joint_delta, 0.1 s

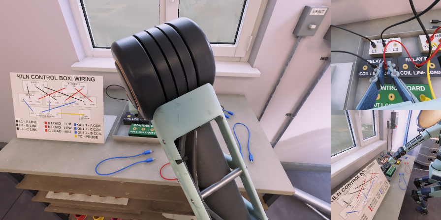R joints -51 32 -23 103 -6 13 29, 601 299 71, 58 12 -80, 20 -98 0, 11. Torso joints 241. Base. Camera 4 142 588, 77 6 -63, 8 -100 0

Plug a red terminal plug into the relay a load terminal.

R505514505499503491500489 B500500500
